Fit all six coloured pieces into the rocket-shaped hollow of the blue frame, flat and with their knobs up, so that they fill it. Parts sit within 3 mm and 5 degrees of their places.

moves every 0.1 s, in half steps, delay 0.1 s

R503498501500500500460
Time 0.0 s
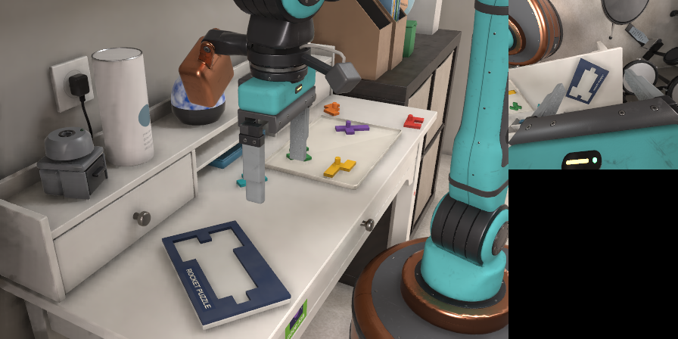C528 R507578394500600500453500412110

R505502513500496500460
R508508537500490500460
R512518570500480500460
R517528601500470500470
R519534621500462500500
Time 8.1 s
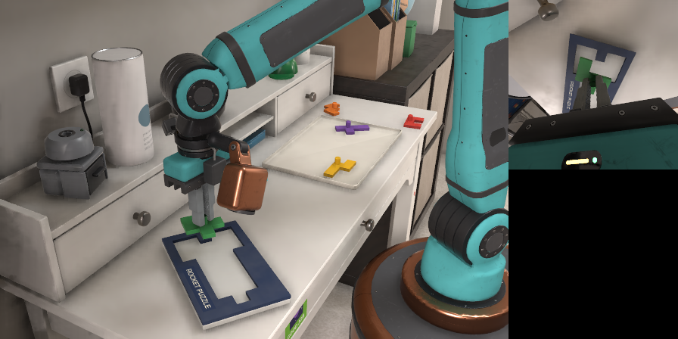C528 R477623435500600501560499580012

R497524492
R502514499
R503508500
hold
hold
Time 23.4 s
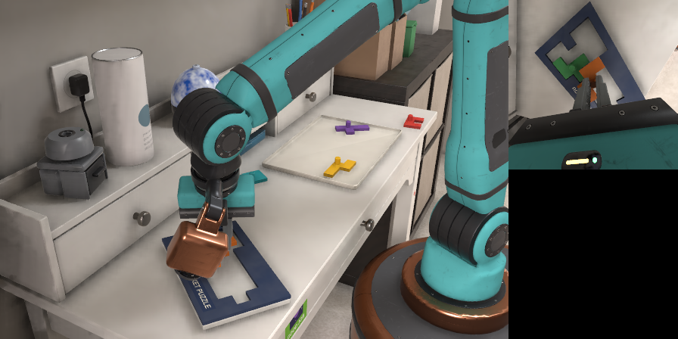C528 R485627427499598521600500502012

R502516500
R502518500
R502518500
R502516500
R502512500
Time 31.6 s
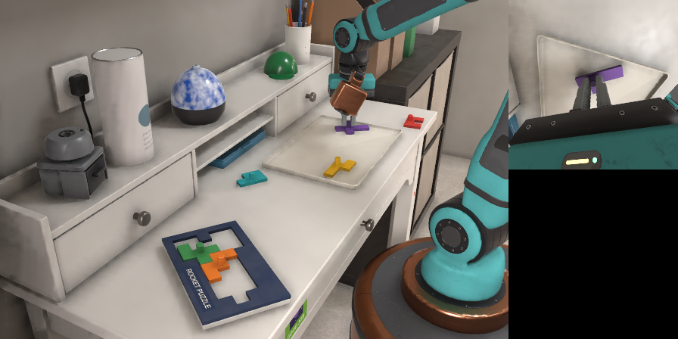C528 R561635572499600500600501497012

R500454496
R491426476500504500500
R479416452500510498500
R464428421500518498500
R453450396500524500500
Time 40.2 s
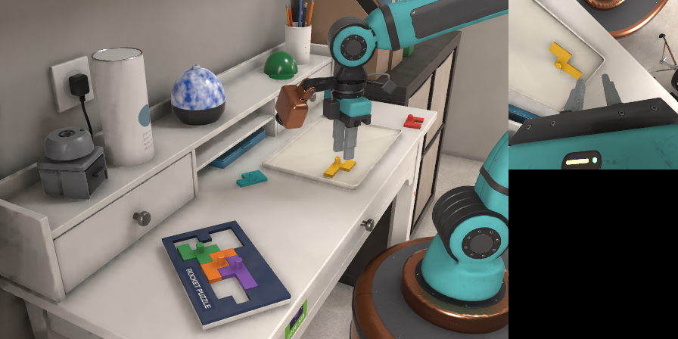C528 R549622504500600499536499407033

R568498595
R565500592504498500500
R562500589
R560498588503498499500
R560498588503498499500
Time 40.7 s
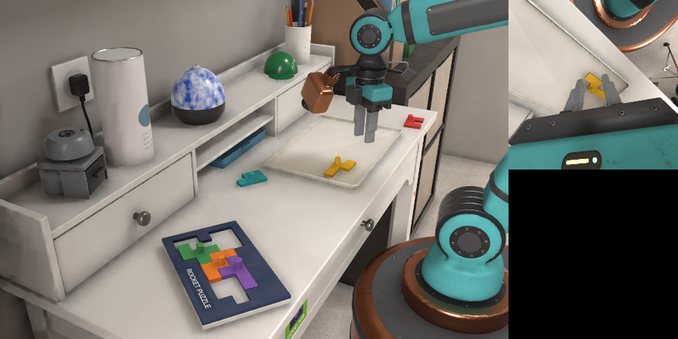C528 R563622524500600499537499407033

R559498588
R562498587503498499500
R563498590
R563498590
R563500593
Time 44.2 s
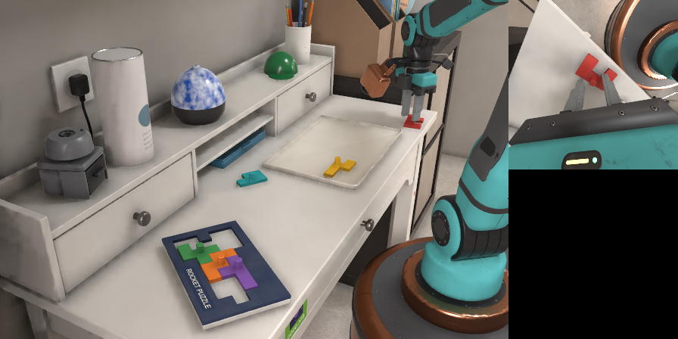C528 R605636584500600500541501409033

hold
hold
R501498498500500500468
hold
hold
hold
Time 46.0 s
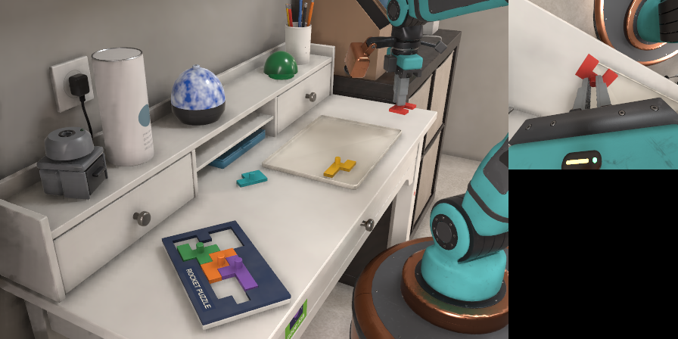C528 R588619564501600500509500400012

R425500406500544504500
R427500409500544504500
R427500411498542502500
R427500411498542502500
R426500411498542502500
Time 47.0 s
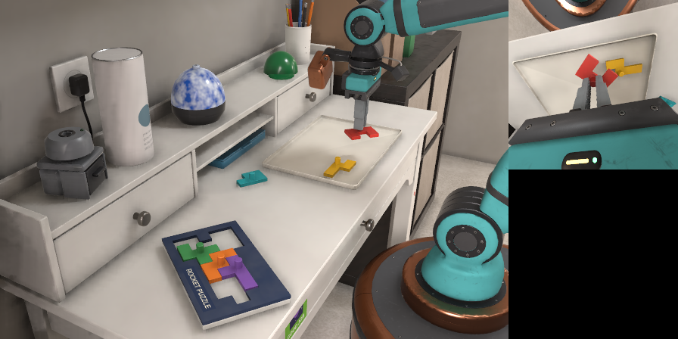C528 R557619526500600501448501414012

R417500401498546501500
R412502396498548501500
R410502390498552501500
R408500388497552500500
R409500388497552500500
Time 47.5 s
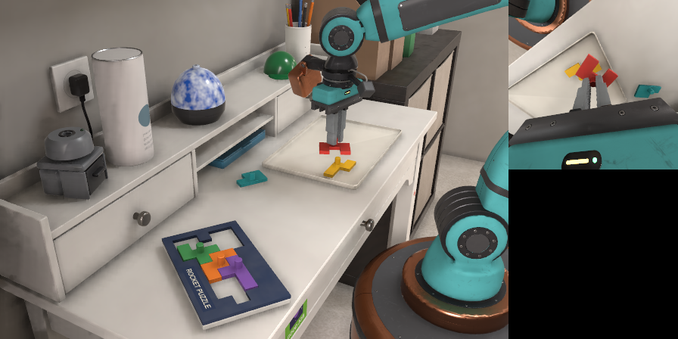C528 R539619505500600501422501437012

R408500388497552500500
R407502388497552501500
R407500388497554501500
R407500388497552501500
R409500389500552500500
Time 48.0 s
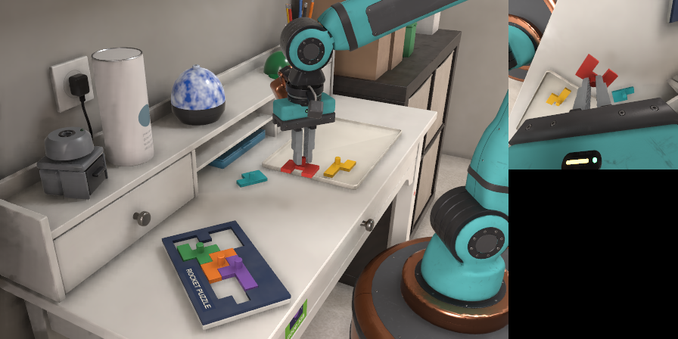C528 R518619480500600501403500475012

R409500388500552500500
R408500388498552500500
R408502389498552502500
R410506388498552502500
R419514400498548502500
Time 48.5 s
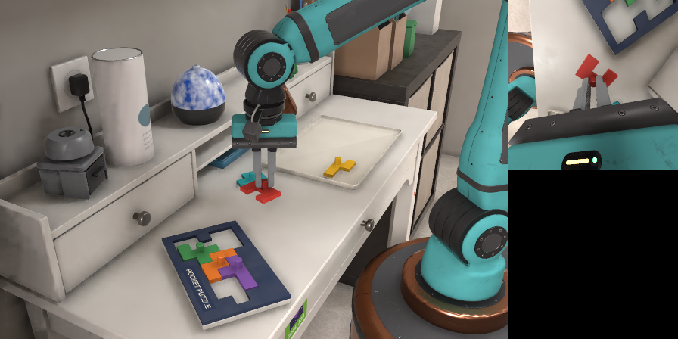C528 R500619459500600501400500509012

R433524418498540500500
R454530446498526500500
R478532471
R493526490
R502518499
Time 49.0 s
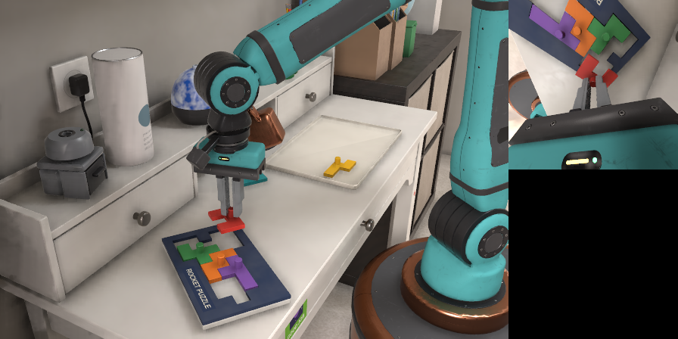C528 R489625446500600500405500531012

R503510501
hold
hold
hold
hold
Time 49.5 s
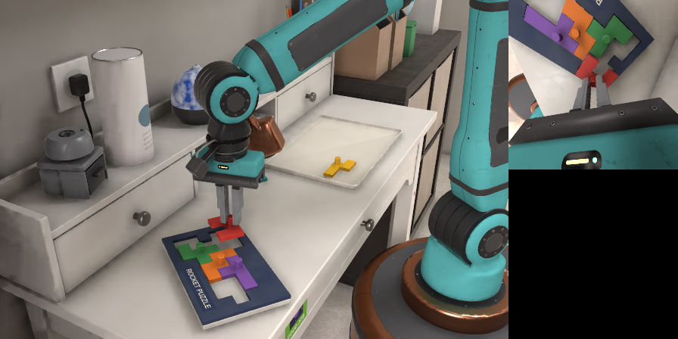C528 R489627446500600500405500531012

hold
hold
R503496501
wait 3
R503502501
R501510502
R501516502
R503518501
R503518501
R502516499
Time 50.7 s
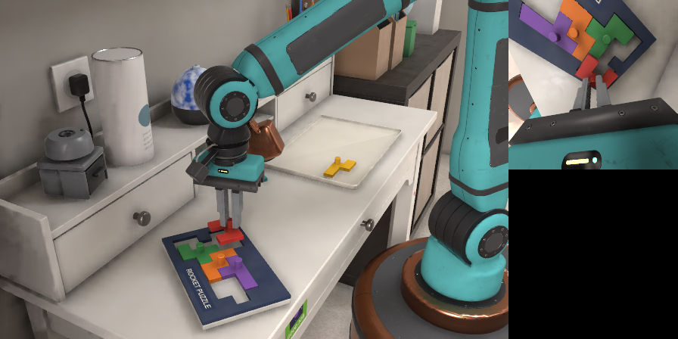C528 R489630446500600500405500531012

R502514499
R502510499
R503508501
R503510501
hold
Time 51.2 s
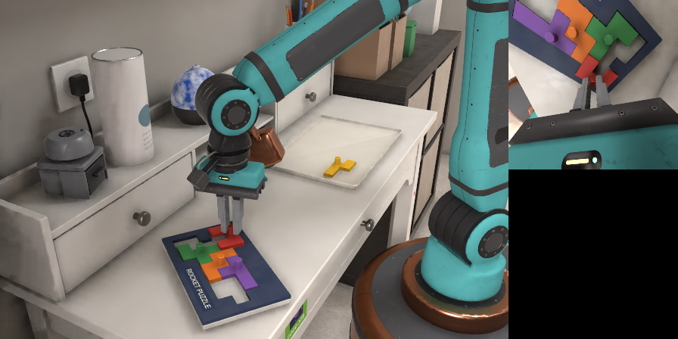C528 R489633446500600500405500531012

hold
hold
R503498501500500500515
R503498501500500500511
hold
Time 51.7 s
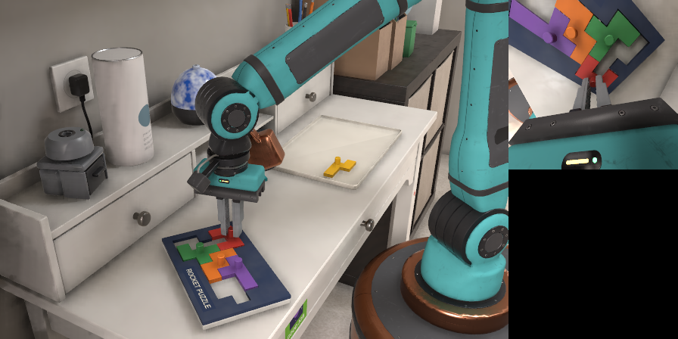C528 R489633446500600500405500531025

hold
R503486501
R503464501
R516444518500490500500
R539434548500476500500
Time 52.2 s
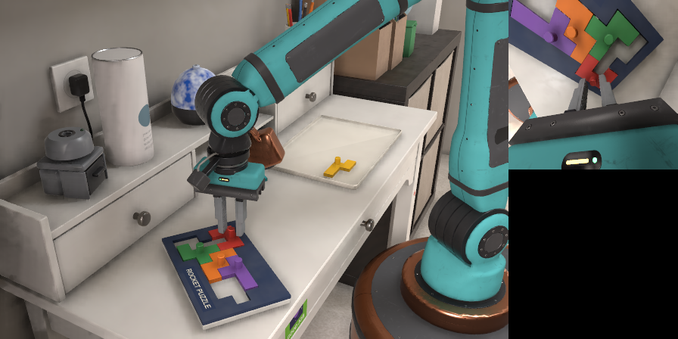C528 R489631446500600500405500531023

R564442578500460500510
R581460600500448500500
R587480609500442500500
R590492614500440500500
R592498615500440500500
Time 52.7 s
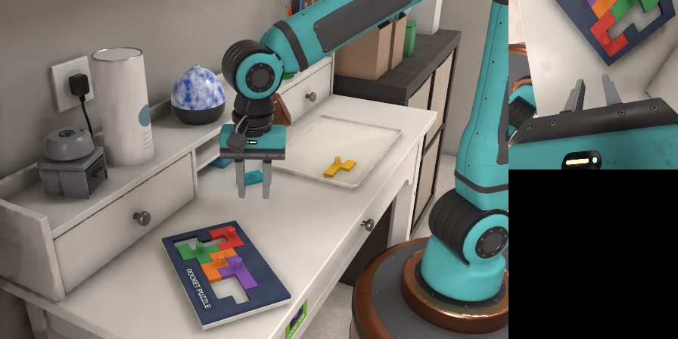C528 R503622464500600500400500499033

R593498616502442500500
R594498615502442500500
R594498615502440500500
R593500615502440501500
R593500614502440501500
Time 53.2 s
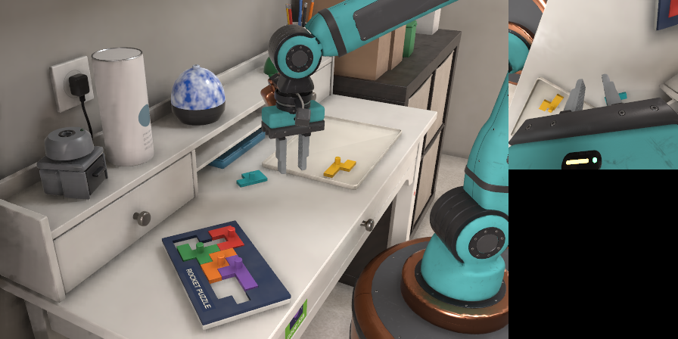C528 R524622490500600499412500453033

R591500613502440501500
R593500614503440499500
R586506607503444500500
R576512594503450500500
R558518571503462500500
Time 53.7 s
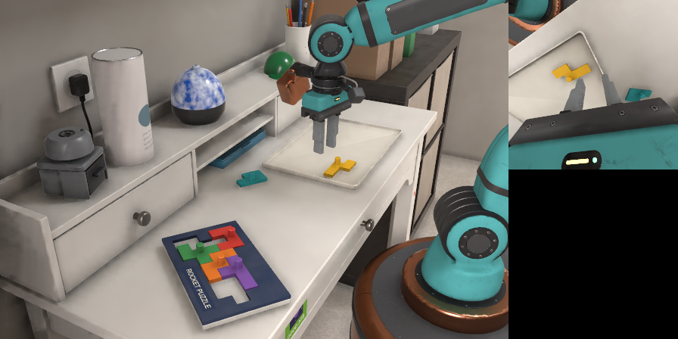C528 R540622511500600499436499423033

R537522548503476500500
R520522525
R506518510
R502510503
hold
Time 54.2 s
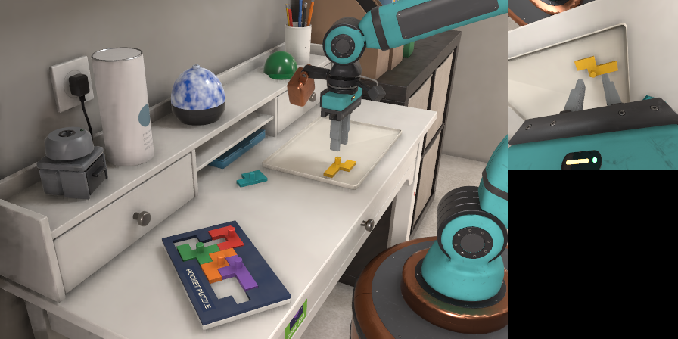C528 R547627519500600500447499415033

hold
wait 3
R501500497
hold
hold
hold
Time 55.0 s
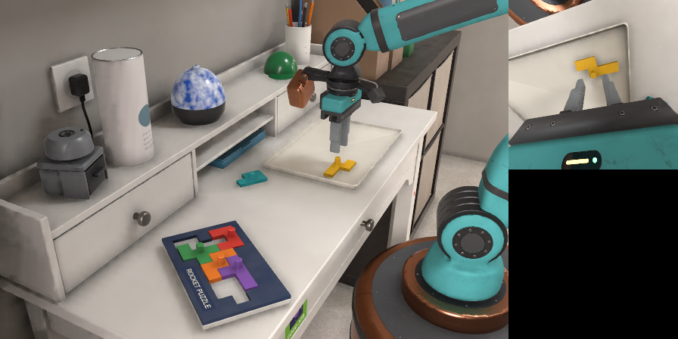C528 R547627519500600500447500415033

R500510500
R500520500
R499530498
R501534497
R501530497
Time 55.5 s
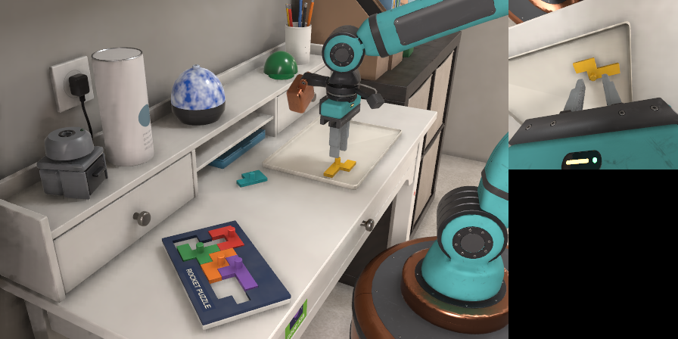C528 R546632519500600500447500415033

R502524499
R502516499
hold
hold
R500500500502498499500
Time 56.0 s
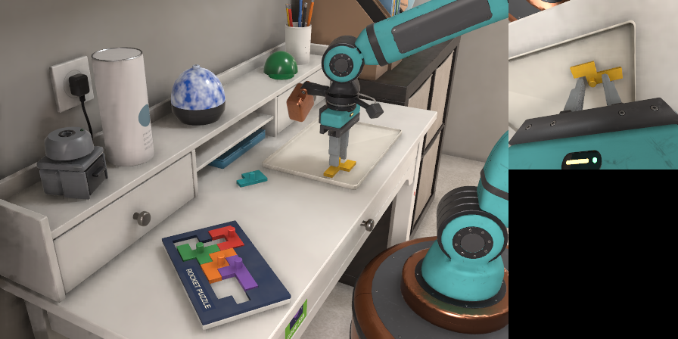C528 R546635519500600500447500415033

R500500500502498499468
hold
R502498499500500500500
hold
hold
hold
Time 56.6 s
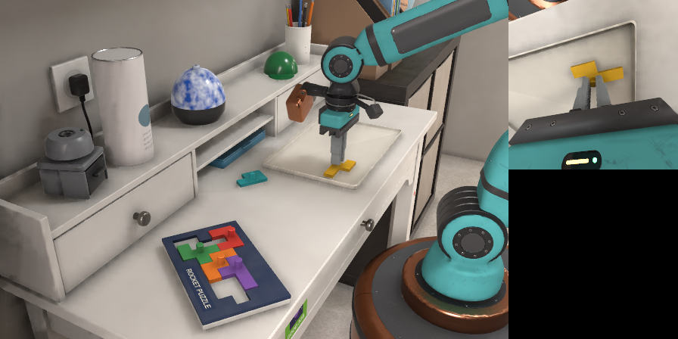C528 R546635519500600500448501415012

R500474500
R498450497498498501500
R483422480498482501500
R465414458500464500500
R442428436500442500500
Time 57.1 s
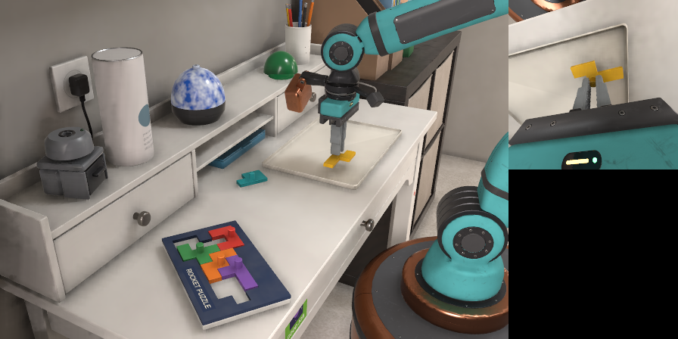C528 R544625516500600500455500411012

R428454420500428500500
R420480411497420499500
R418492406498418499500
R417498405498418500500
R416500406498416500500
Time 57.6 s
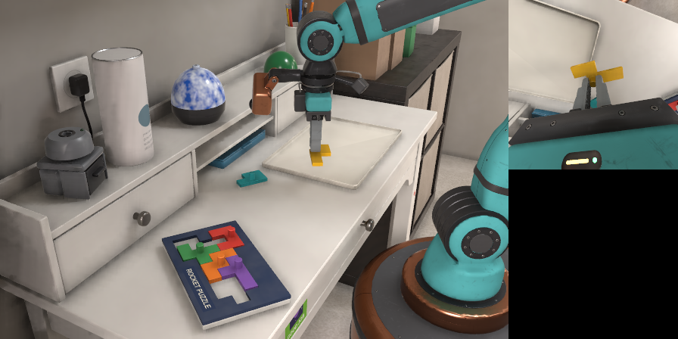C528 R528619499501600501509501400012

R417500406498416500500
R416500408498416500500
R417500406497416501500
R417500407497416501500
R416500406497416501500
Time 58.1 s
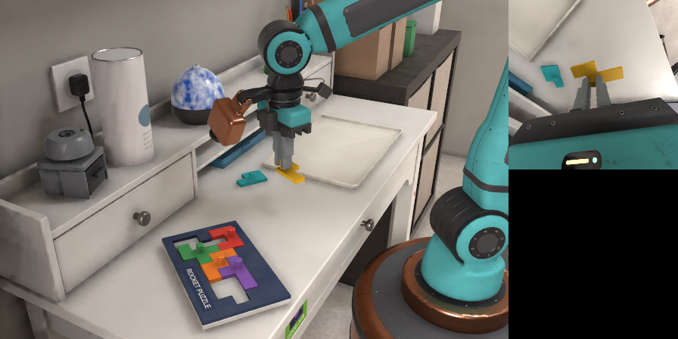C528 R510619479500600501565501424012

R417500407497418500500
R418500407499418499500
R418500409500416500500
R417500406500416500500
R417500408498416501500
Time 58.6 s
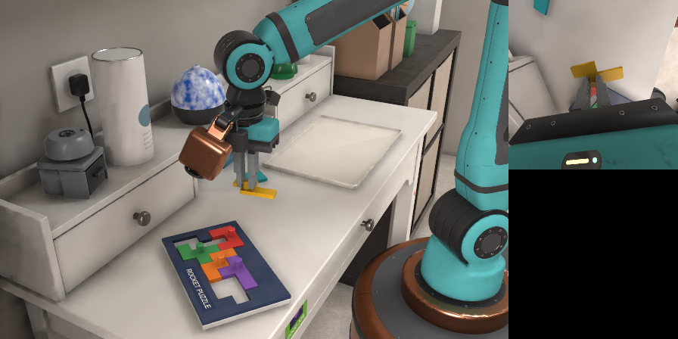C528 R492619460500600501597500475012

R417502408498416500500
R418506412498418500500
R428516420498428500500
R441526435498442500500
R464530459500462500500
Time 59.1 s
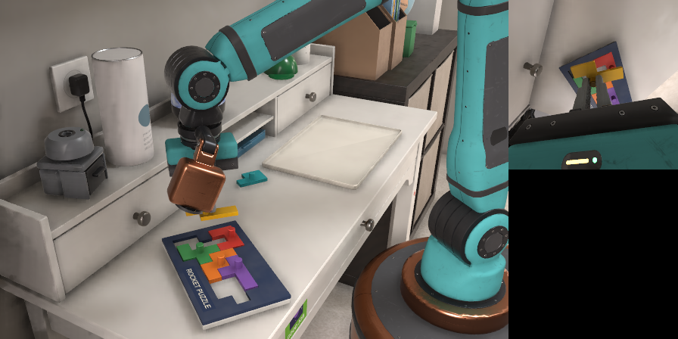C528 R476622442500600501595500530012

R485530481
R498522495499494502500
R502514501
R502506501
R502502501
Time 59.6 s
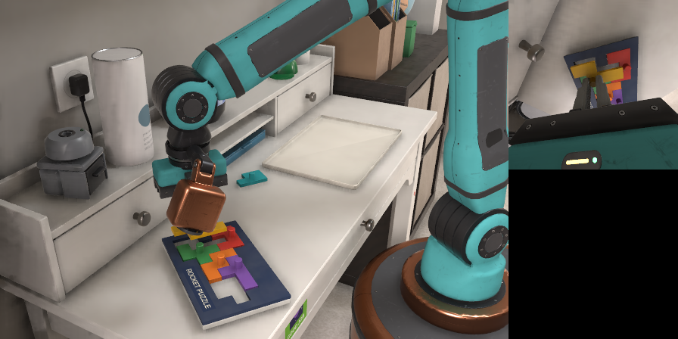C528 R474627439500600500593500538012

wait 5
R504496502
hold
hold
R502502501
R502508501500502500500
R504516502
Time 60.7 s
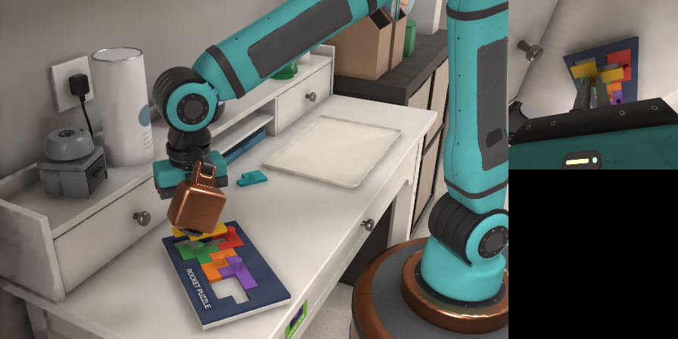C528 R474628439500600500593500538012

R504518502
R504518501
R502514501
R502512501
R502510501
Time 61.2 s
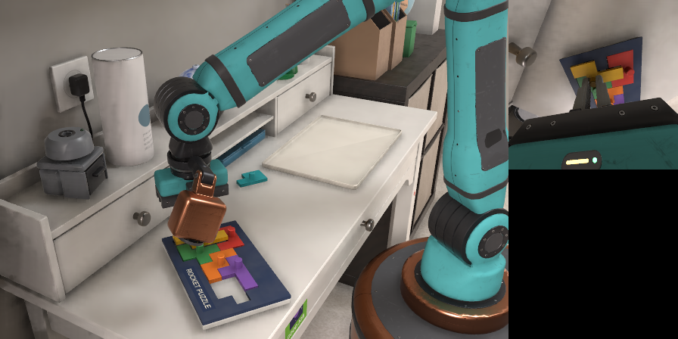C528 R474632440500600500593500537012

R502508501
R502508501
hold
hold
hold
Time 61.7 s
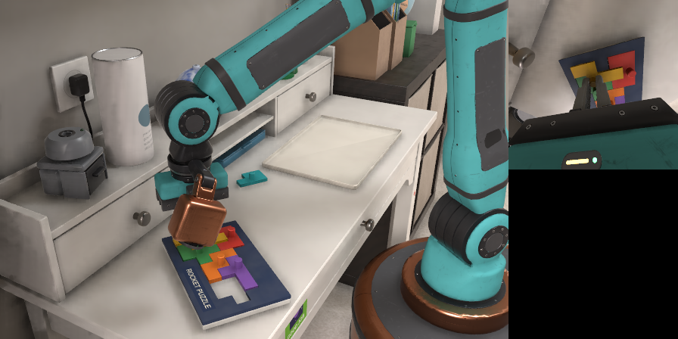C528 R474633439500600500593500537012

R502488501
R502474501
R502464501
R502464501
R502472501
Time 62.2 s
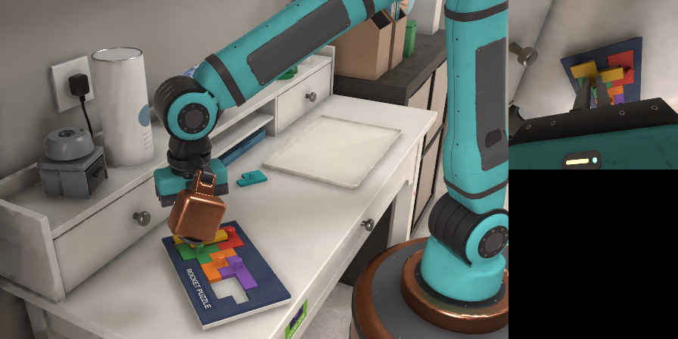C528 R474629440500600500593500537012

R502480501
hold
hold
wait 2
R502502501
R502508501
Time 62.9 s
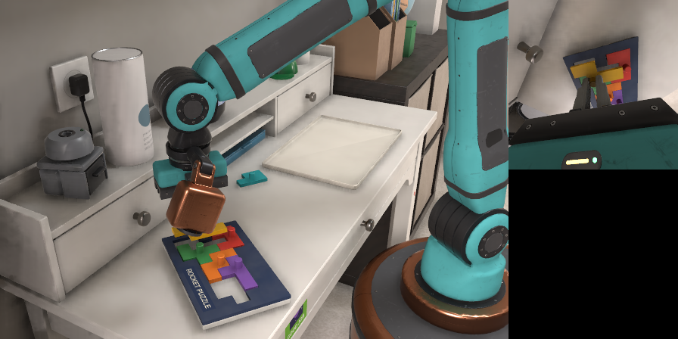C528 R474627440500600500593500537012

R502514501
R503518499
R504516500
R504514501
R502512501
